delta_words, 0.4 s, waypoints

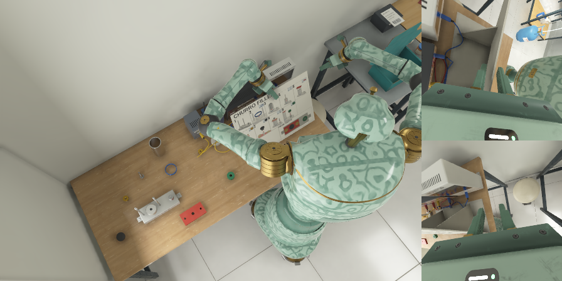R 481 1428 960, -43 89 16, 81 30 50, 32. L 216 1382 784, 59 79 -17, 46 -50 -73, 23. Base. Camera 1624, -5 92 38, 100 5 0

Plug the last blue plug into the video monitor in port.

R right 0 L left 1 up 5 away 2 ccw 1 open 4 B500500500
